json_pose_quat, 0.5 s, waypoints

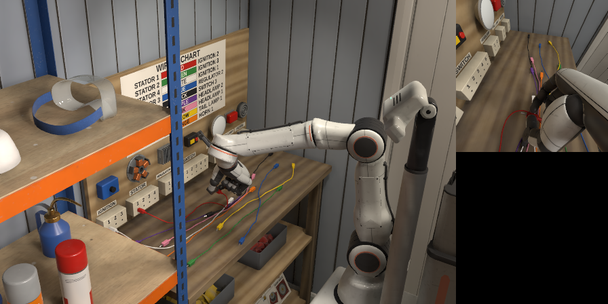R 604 4 80, 46 7 -89, -20 -96 -18, 0, tips 24 53 155, 26 80 157, 9 64 89, -15 61 80, -31 59 72. Base. Camera -291 1284 1011, 50 -74 -45, -83 -56 1
{"arm": {"position": [0.604, 0.004, 0.080], "rotation": [0.065, -0.964, 0.118, -0.229], "gripper": 0.000, "thumb": [0.024, 0.053, 0.155], "index": [0.026, 0.080, 0.157], "middle": [0.009, 0.064, 0.089], "ring": [-0.015, 0.061, 0.080], "little": [-0.031, 0.059, 0.072]}, "base": [0.000, 0.000, 0.000]}

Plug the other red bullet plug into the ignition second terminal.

{"arm": {"position": [0.633, 0.140, 0.085], "rotation": [0.125, -0.963, 0.068, -0.228], "thumb": [0.028, 0.074, 0.143], "index": [0.030, 0.060, 0.144], "ring": [-0.014, 0.060, 0.080]}}
